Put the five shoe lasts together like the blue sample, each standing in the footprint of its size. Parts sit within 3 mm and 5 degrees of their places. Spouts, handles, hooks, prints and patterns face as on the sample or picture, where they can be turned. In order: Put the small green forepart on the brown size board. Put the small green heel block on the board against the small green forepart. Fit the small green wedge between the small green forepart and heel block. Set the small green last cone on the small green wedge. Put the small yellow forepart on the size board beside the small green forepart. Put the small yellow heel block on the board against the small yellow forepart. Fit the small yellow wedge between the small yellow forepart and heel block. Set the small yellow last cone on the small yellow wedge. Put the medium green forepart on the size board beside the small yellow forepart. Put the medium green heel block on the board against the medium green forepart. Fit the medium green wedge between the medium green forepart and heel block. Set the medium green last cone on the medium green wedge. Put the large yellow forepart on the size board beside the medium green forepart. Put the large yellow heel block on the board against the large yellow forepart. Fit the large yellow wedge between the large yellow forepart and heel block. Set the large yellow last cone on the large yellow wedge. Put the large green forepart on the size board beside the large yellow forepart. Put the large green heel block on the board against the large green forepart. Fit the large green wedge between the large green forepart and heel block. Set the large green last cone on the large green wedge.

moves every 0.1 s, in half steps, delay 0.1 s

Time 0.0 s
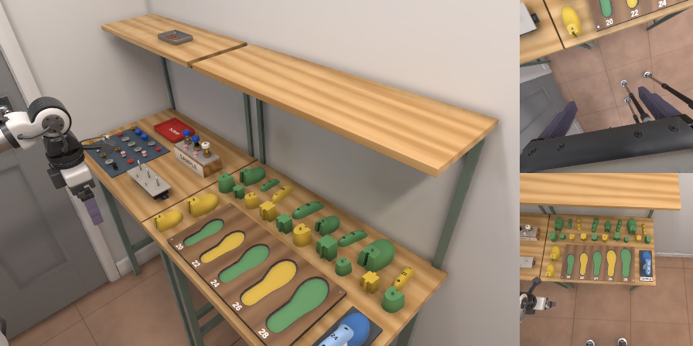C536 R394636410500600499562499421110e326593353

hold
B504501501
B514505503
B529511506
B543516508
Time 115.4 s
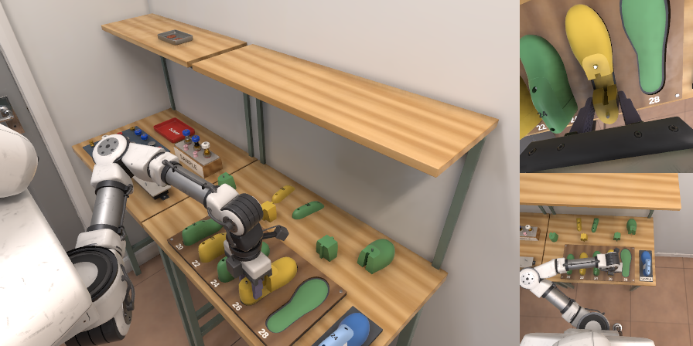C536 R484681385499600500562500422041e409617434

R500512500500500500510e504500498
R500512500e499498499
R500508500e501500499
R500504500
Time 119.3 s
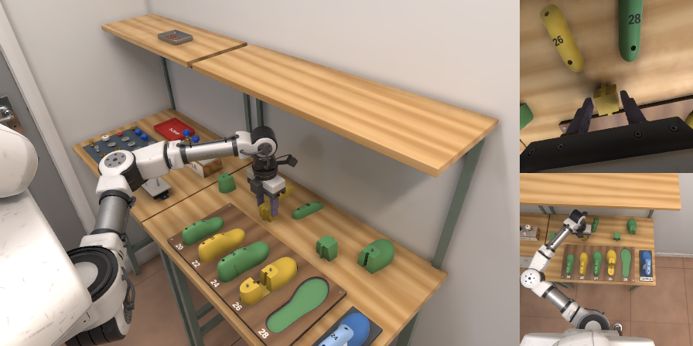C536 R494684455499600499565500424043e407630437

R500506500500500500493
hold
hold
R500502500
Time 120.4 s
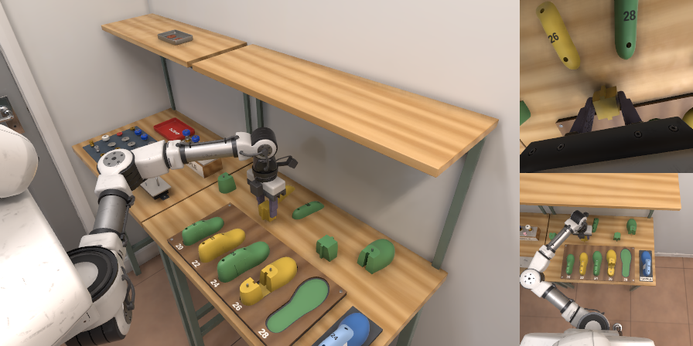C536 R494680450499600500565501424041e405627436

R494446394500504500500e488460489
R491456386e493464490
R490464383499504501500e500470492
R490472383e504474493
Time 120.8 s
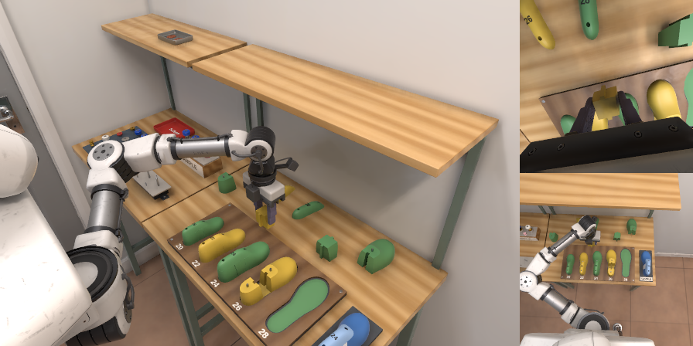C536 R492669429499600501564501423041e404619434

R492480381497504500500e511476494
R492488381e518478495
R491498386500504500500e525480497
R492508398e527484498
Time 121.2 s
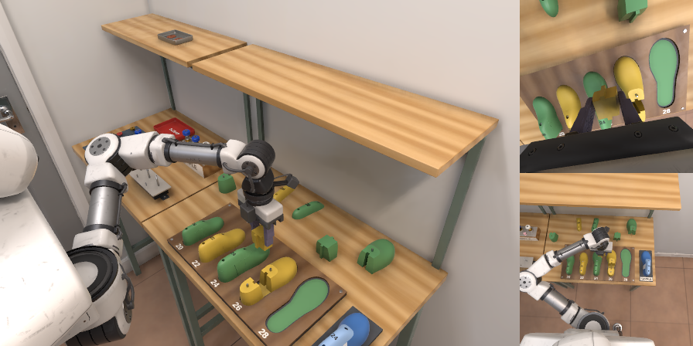C536 R491665405499600500562501422041e407614433

R495514418497502500500e527488498
R496520446
R498522473
R498514490
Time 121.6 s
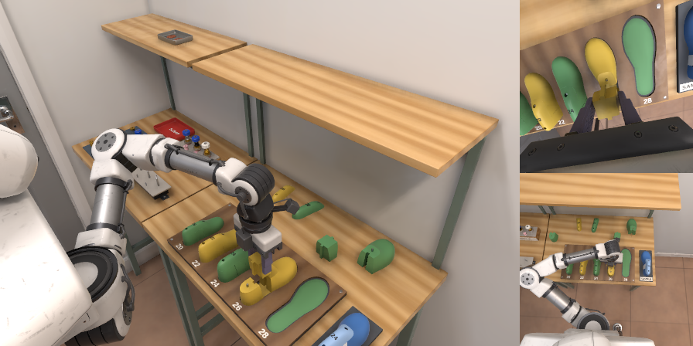C536 R490668391499600500561501421041e411613433

hold
R500500500
hold
hold
hold
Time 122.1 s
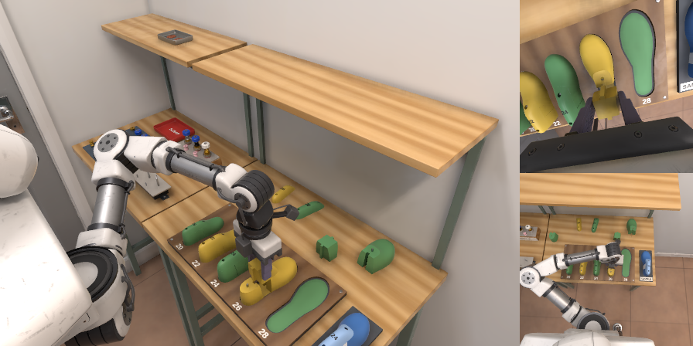C536 R490670390499600500561500421041e411613433

R500502500
R503508500
R503520500
R500532500
R497540500
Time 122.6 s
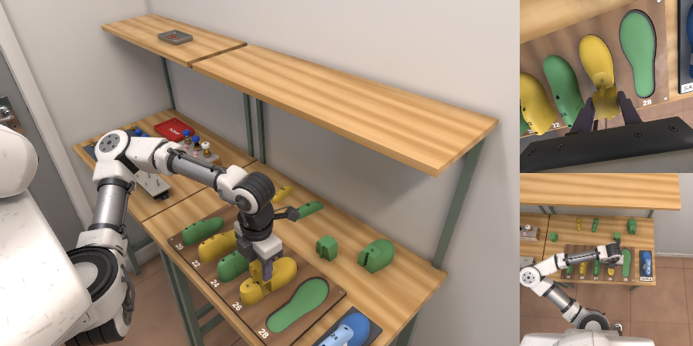C536 R490673390499600500561501421041e412615434

R500544500
R500540500
R500532500501500501510
R500520500
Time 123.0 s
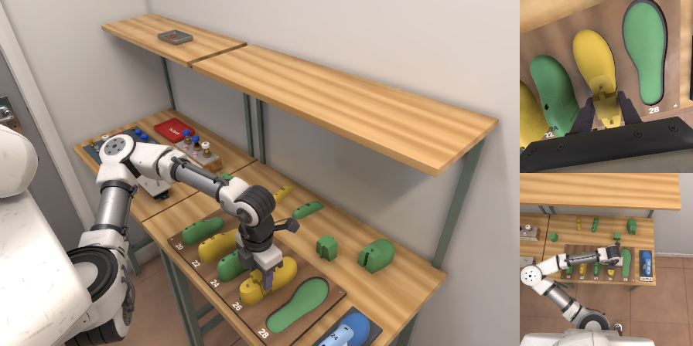C536 R490681390499600500561501421041e413619435

R500512500
hold
hold
hold
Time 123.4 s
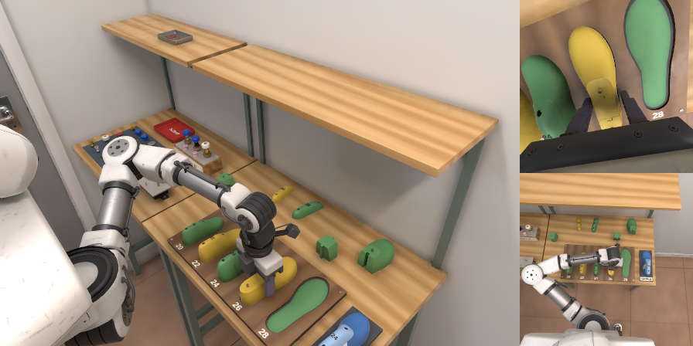C536 R490683390498600500561501421051e413619435

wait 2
R500484500e494486497
R500468500
R501456501
R502456504500500500495
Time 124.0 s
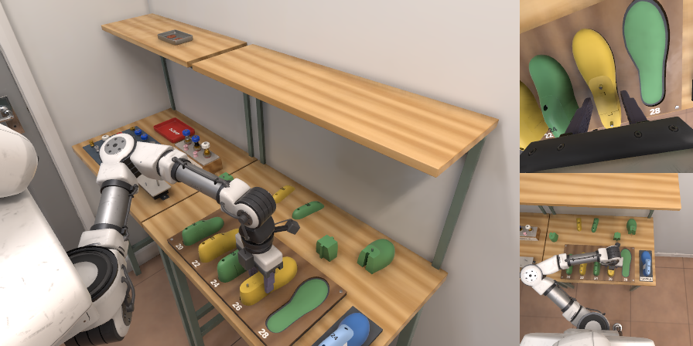C536 R490678390498600500561501421051e413616434

R505458518
R506462539500498500500
R514472572500496500500
R519482599500494500500e477506500
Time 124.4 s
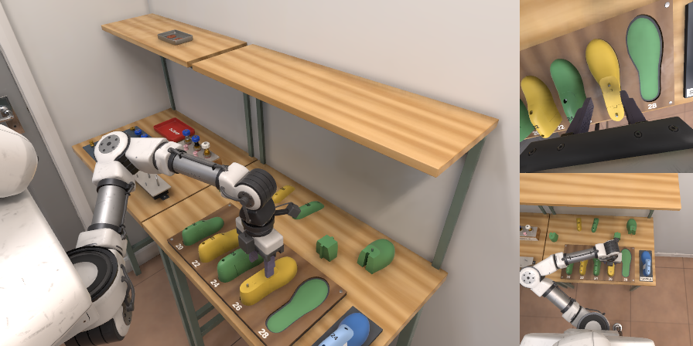C536 R491670398499600500562501422046e410615434

R524492617500492500500e484510502
R525498624501492499500e492512503
R524506628501492499500e500518506
R523512630500492500500e507520507
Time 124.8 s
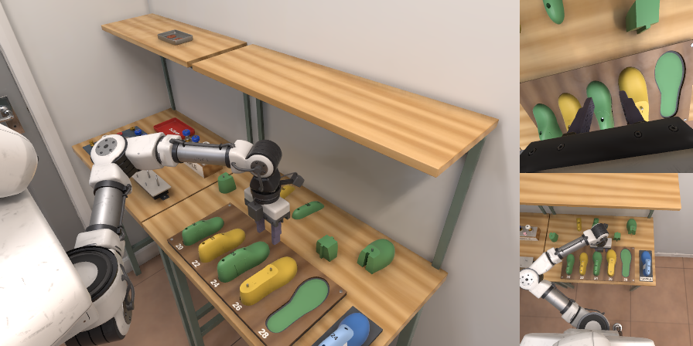C536 R496669422499600500566500425046e408618434

R525516630500492500500e516518507
R525518630503492500500
R527520628503492500500
R527522628501492499500
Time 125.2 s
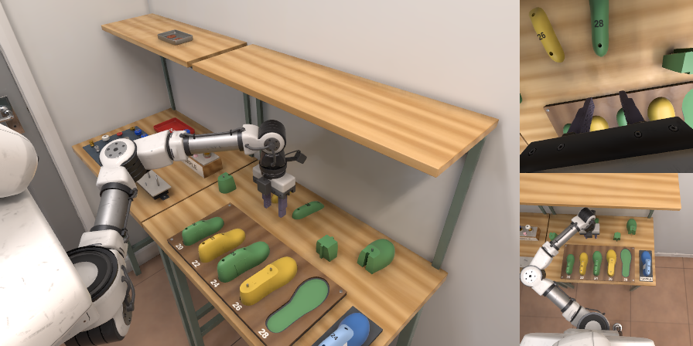C536 R501673448499600499571500429046e413622436

R527524628501492499500e550522506
R524524625503492500500e558516503
R522522610503494500500
R517522589503494500500
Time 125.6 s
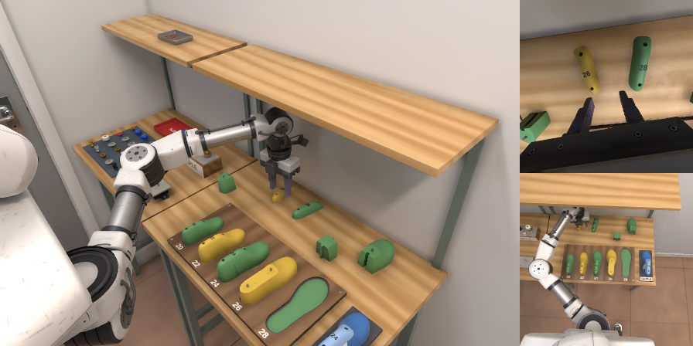C536 R505677473499600499574500433046e424627437

R513518556
R508514530
hold
R503502503
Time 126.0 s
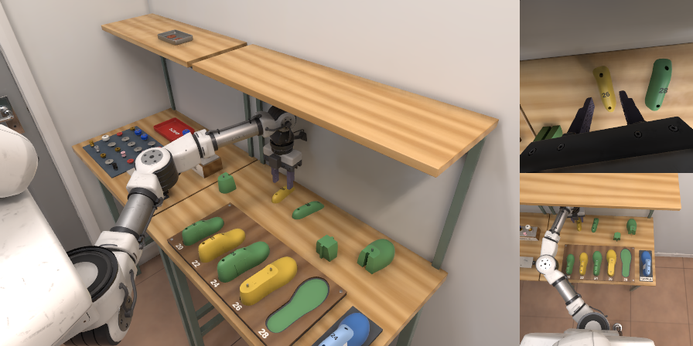C536 R506680481499600500575501434046e429629437

hold
hold
R500522500500500500496
R500544500
R500550500499500499500
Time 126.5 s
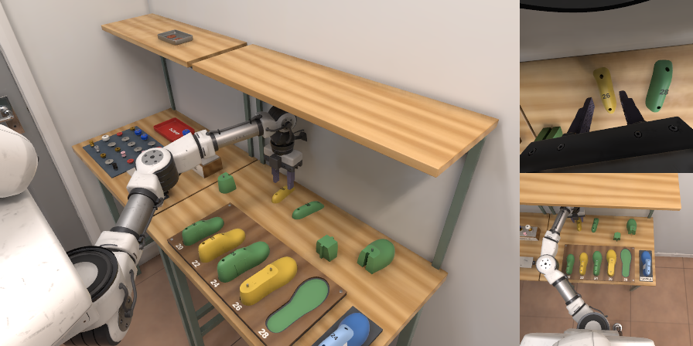C536 R507683481499600500575501434046e429632437

R500536500e494516503
R497522500499500499496e496504502
R500512500
R500506500500500500496
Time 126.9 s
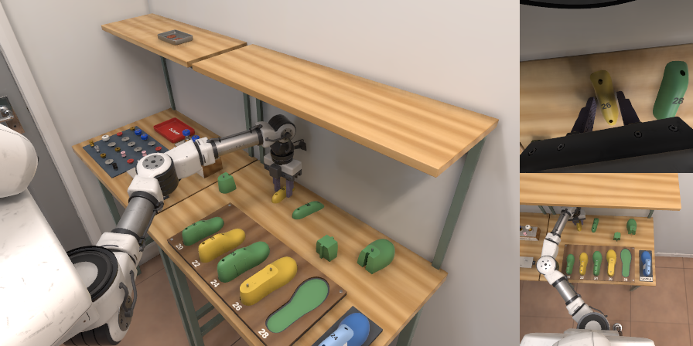C536 R506690481500600499575500434038e428634438

hold
R500500500500500500496
hold
R500500500500500500496
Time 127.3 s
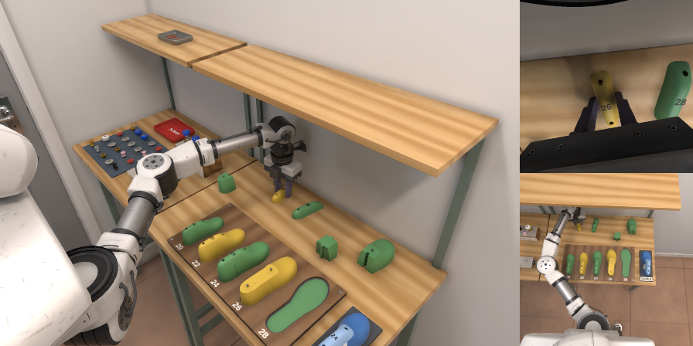C536 R507690481500600499575500434032e428634438

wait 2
R500498500
R500490494
R495480485
R491468461500502500500
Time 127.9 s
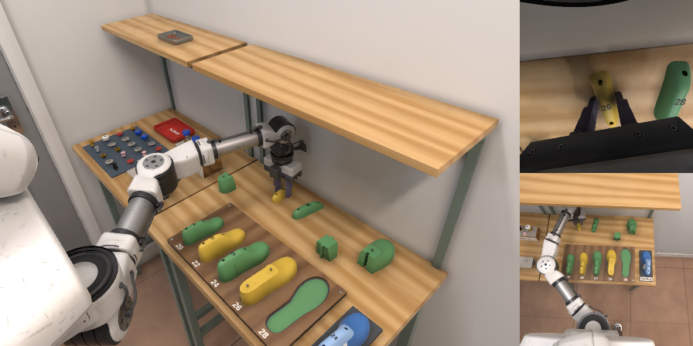C536 R506689480500600499575500434032e427633438

R487462435500504500500
R483458408500506500500e449470498
R478458390499506501500e445464494
R475460382499508501500
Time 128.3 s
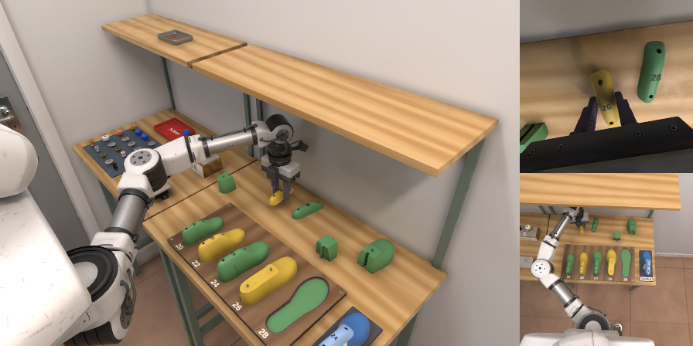C536 R504681466500600500573500432032e417627437

R476460377499508501500
R476464377499508501500e462472491
R476466377497508500500e470472491
R478470379497508500500e476474491
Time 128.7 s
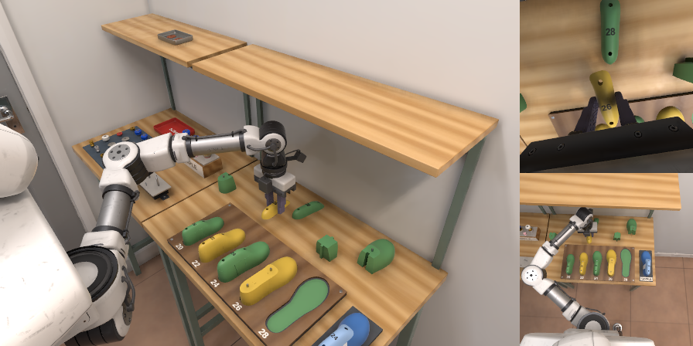C536 R499674441499600501569501428032e409621435

R478476379499506501500e483478492
R476484377499506501500e490480493
R476488377499508501500e497480494
R475496379497508500500e506482494
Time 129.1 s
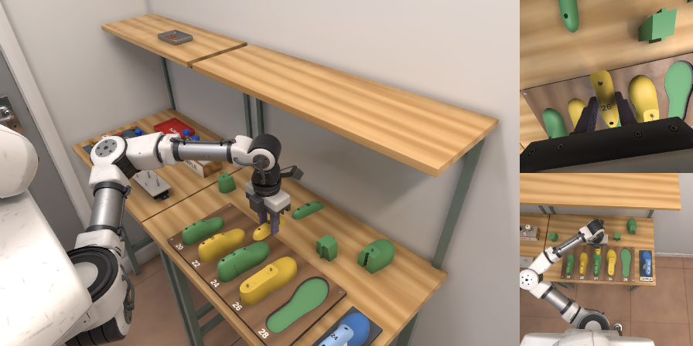C536 R494669417499600500566501425032e407617434

R478504382497508500500
R481512396
R484514415500504500500
R489516445500504500500
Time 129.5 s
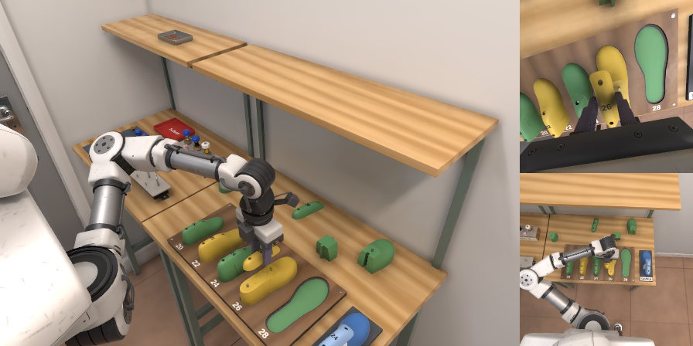C536 R490670395499600500563501422032e410614433

R495514470
R500508489
hold
R500500500
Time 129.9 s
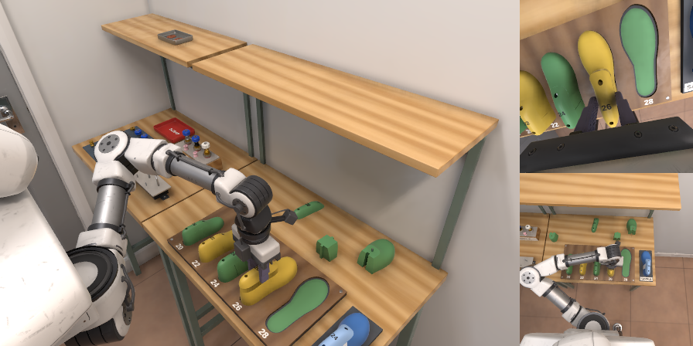C536 R489672389499600500561501421032e411615434

hold
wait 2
R500506500499500501490
R501512501499498501500
R501516501
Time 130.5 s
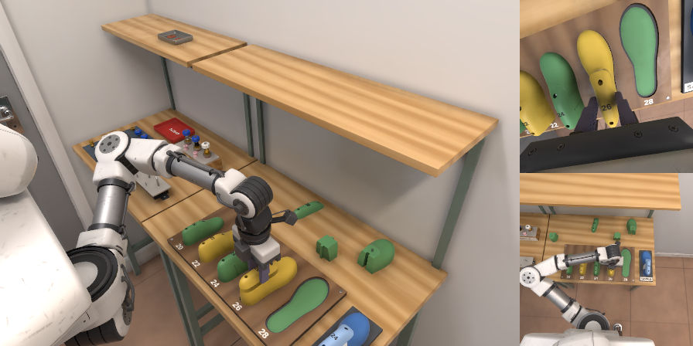C536 R489674389499600500562501421032e411615434

R501516501e500500500
R501518501
R501522501
R501526501
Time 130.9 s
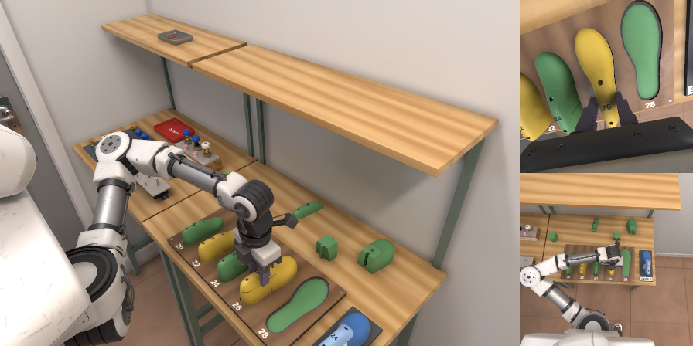C536 R489676389499600499562500422032e412616434

R501528501
R501530501
hold
R500522500
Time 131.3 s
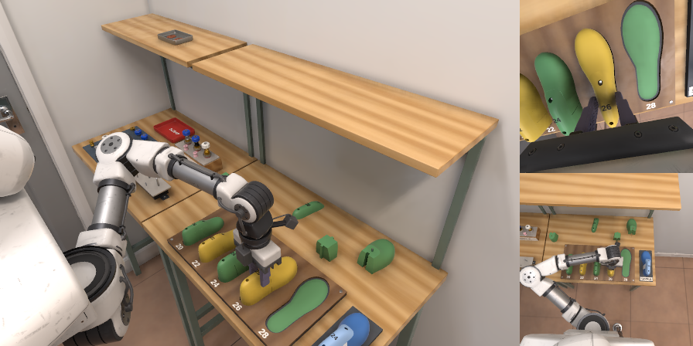C536 R489676389499600500562500422031e412616434

R499514499
R499508499
R499504499500500500511
R499500499
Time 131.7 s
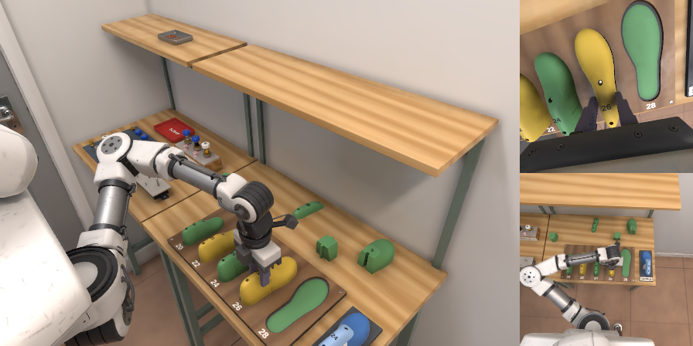C536 R489676389499600500562500422031e412616434

hold
hold
hold
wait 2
R500488500
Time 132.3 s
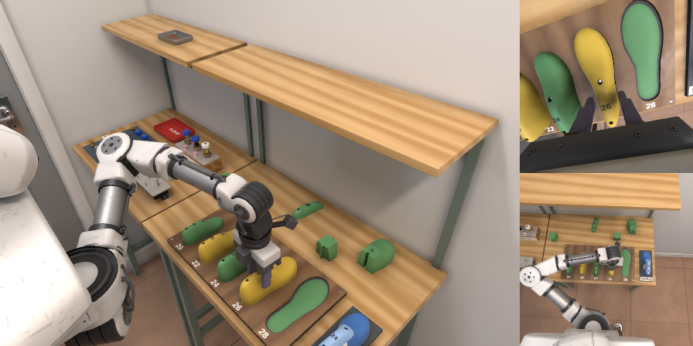C536 R489676389499600500562500421042e411616434

R500474500
R501466501
R504468501500500500539e501482493
R519472507e514482494
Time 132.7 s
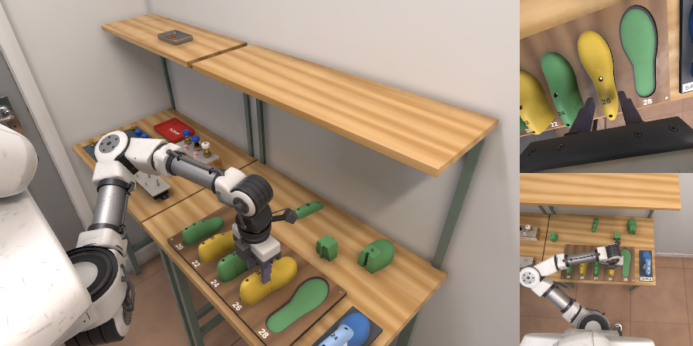C536 R489670389499600500562500422042e411614433

R538478512e531486497
R570486523500498500500e558492497
R595492531e579498498
R614498537500496500500e593502495
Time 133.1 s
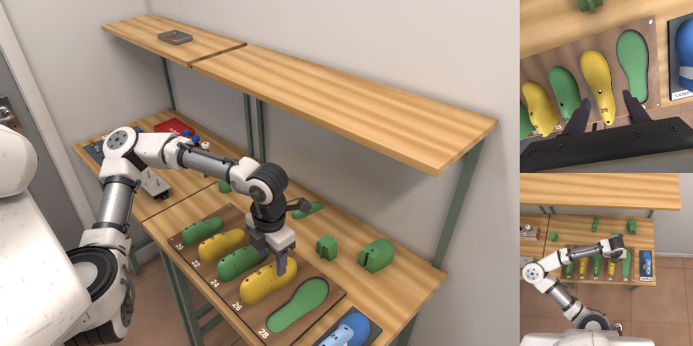C536 R502667393499600500563501422072e422612433

R621502538500496500500e600506491
R625506540501496499500e603512485
R625510540501496499500e601516481
R625514540501496499500e601520475
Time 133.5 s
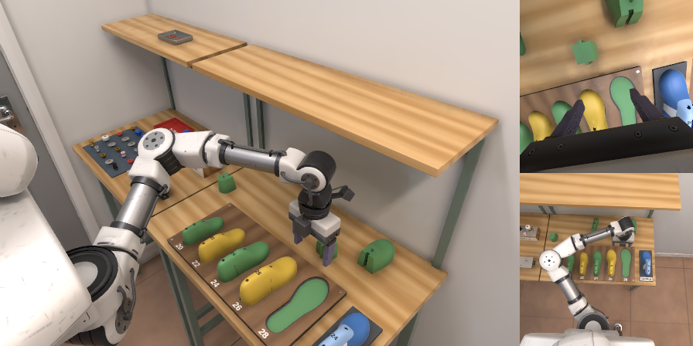C536 R527668401498600500565501424081e442614430

R625516540e603522468
R625516540501496499500e605526460
R622518540e604530453
R607522536501496499500e591530451
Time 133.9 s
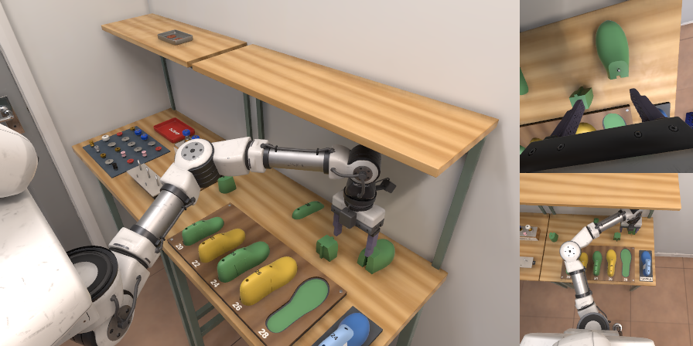C536 R552671410498600500567501426081e464619422

R587522528e574528455
R557522519e547520468
R531520511
hold
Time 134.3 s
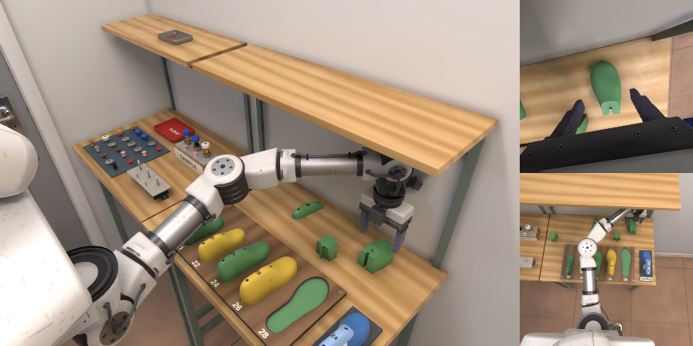C536 R564675414498600500568501426081e476623415

hold
R500500500
hold
R500502500500498500494
R500514500
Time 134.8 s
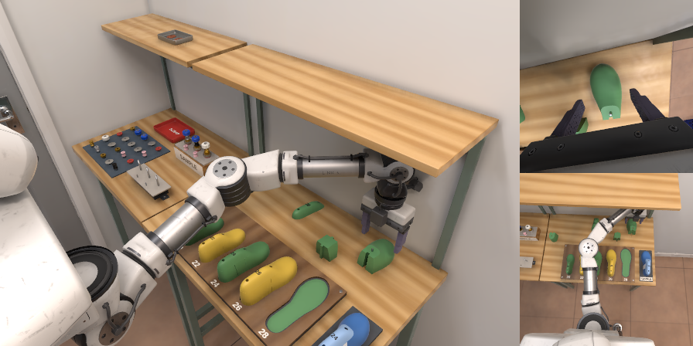C536 R565676414499600500568501426081e476624415

R500530500
R500542500
R500544500499500499500
R500542500
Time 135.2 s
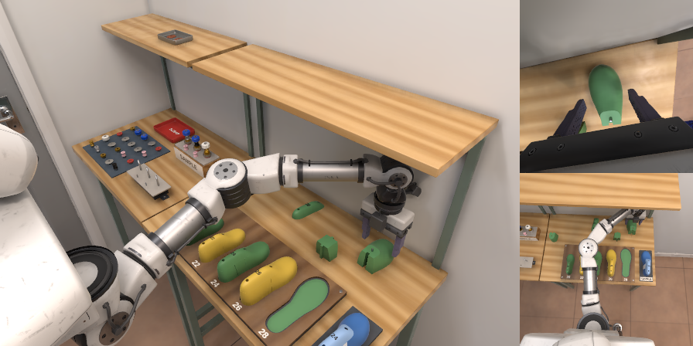C536 R565682414498600500568501427075e475628416

R499534501500500500493
R499522501500500500500
R501512501500500500493
hold
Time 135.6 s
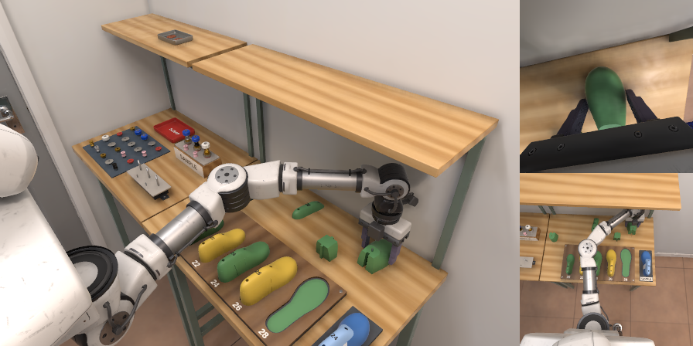C536 R564688414499600500568501427068e475630417

hold
R500504500
R500504500500500500493
R500504500500500500504
R500502500
R494494497e496488502
R486484492
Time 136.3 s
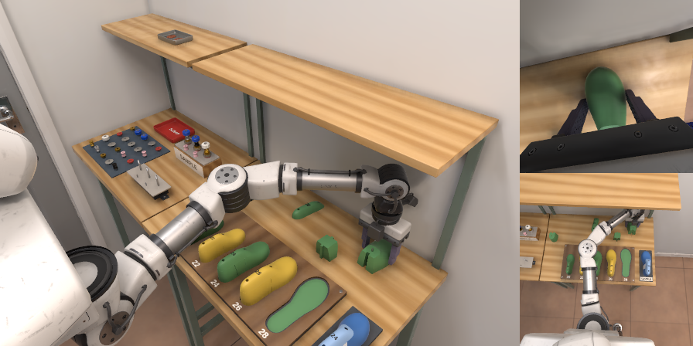C536 R564688414499600500568501427067e475630417

R467468479
R445460464500498500500
R424458452e436464535
R408462443500498500500e427460535
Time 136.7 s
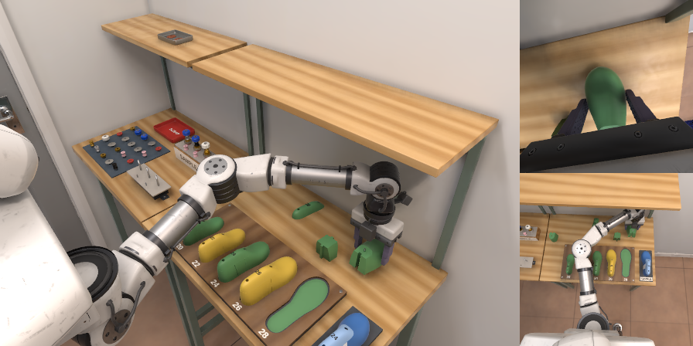C536 R557682409499600500569501427067e469626420

R400470437499498501500e424464533
R397478437499496501500e427468527
R397490437499496501500e431474523
R401500438e438480518
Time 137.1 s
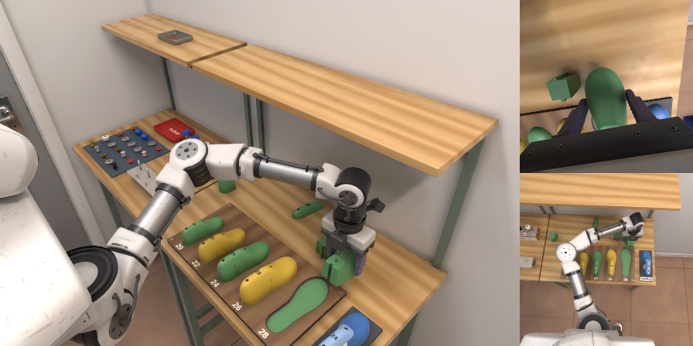C536 R534677395500600500570501429067e451617428

R413514444499498501500e449490515
R428522456499498501500e461498512
R453526471499498501500e478506509
R476524485e489508506
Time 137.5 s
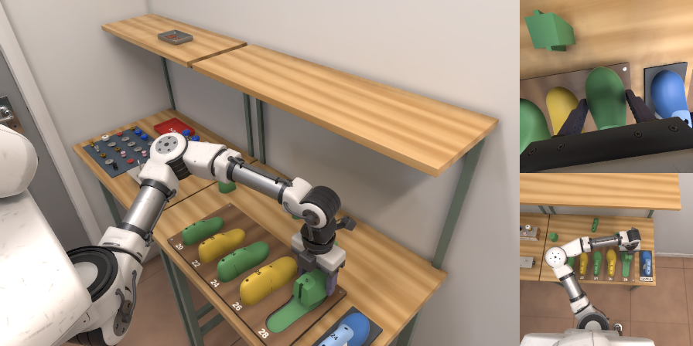C536 R519680386499600500571501430067e442616431

R490514493
hold
R500498500
hold
hold
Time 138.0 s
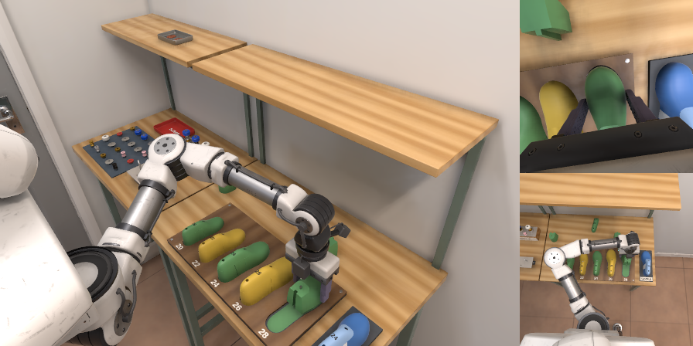C536 R518682385499600500571501430067e442617431

hold
R500504500500498500500
R500508500
R499512499
R500514500500500500511
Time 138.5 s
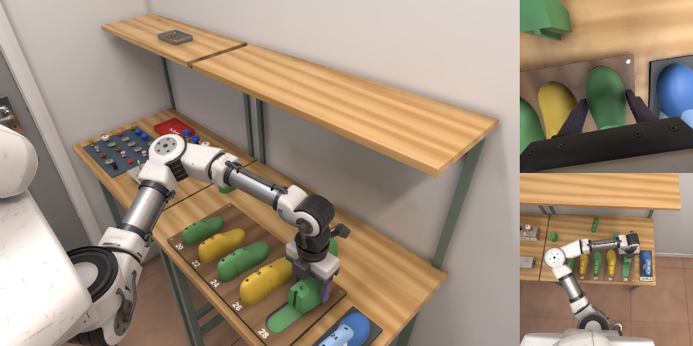C536 R518684385499600500572501431067e442618431

R500512500
R500508500
hold
hold
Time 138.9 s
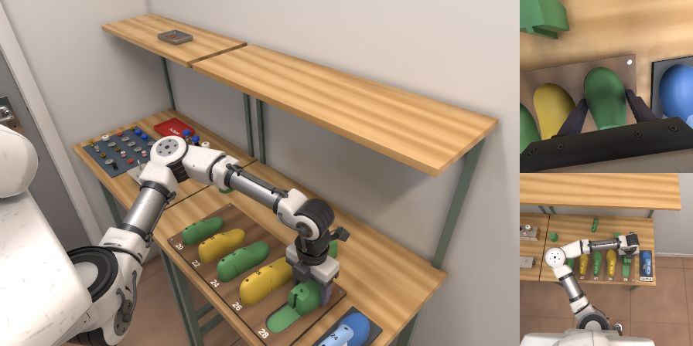C536 R518686385499600500572501431078e442619432

R500502500
hold
hold
hold
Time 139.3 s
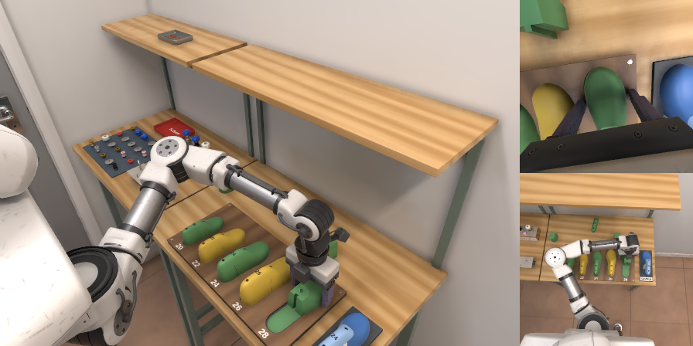C536 R518686385499600500572501431078e442619432

R500484500
R500466500
R499446501
R499434504500500500493
R492436517
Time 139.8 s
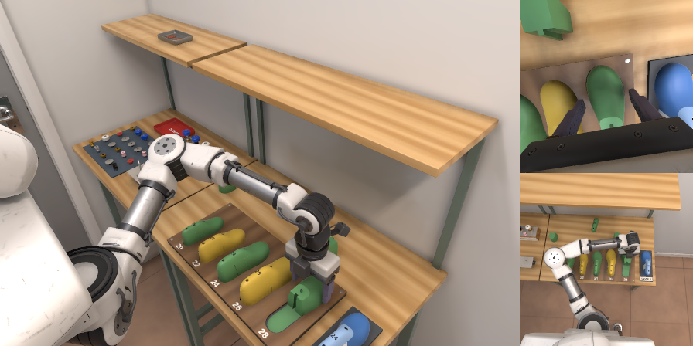C536 R518678385499600500572501431078e441615431

R482448536
R466464564500502500500
R452474590500502500493
R444484607500502500500
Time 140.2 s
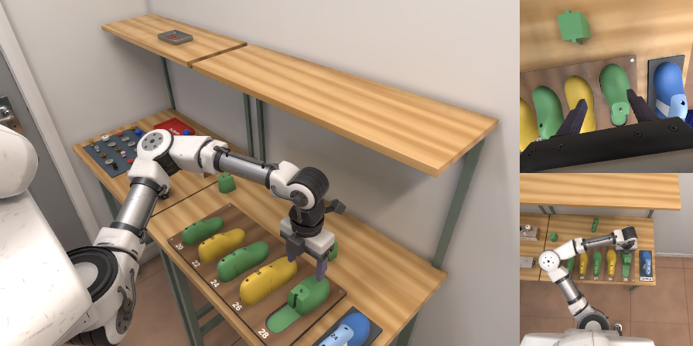C536 R513668394499600500571500430065e430615433

R440492614501502501495e410516513
R439498616501504501500e412516508
R437502617e417518503
R439504619500504500500e422522500
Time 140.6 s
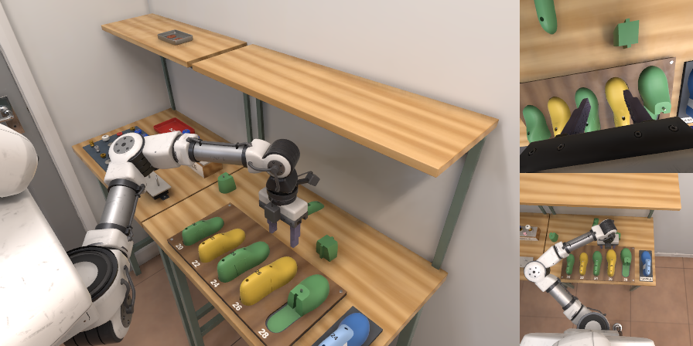C536 R501667417499600500570500428060e412619435

R439506619e431520497
R439506616501504501500e440518496
R439508616e449520495
R439510616501502501500e455520495
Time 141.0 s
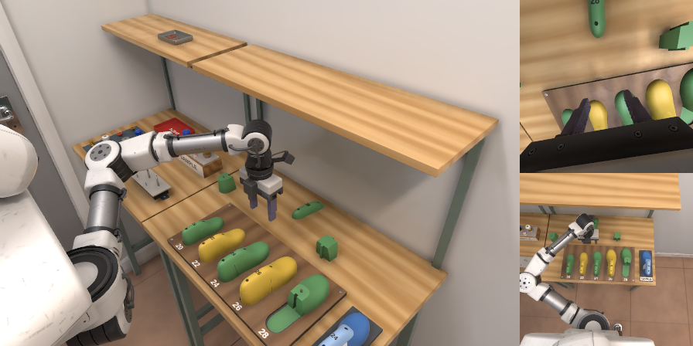C536 R490668438499600499568500427060e401622434

R440512617501502499500e463518495
R439512616501504499500e470518496
R439512616e480514498
R439512616501502501500e492512500
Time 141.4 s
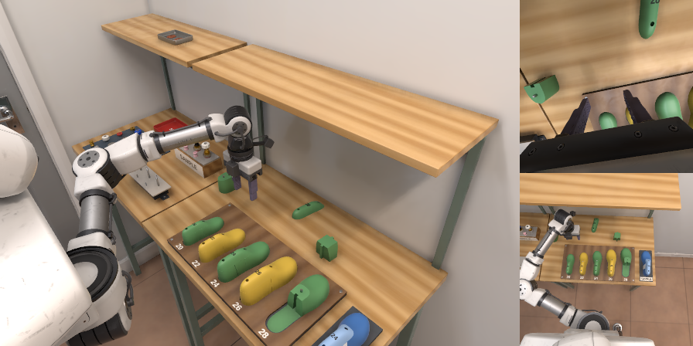C536 R476670465500600499566499425060e393627433

R442512613501504501500e499512501
R448510600e507508504
R458508582e510506504
R476506551e510504504
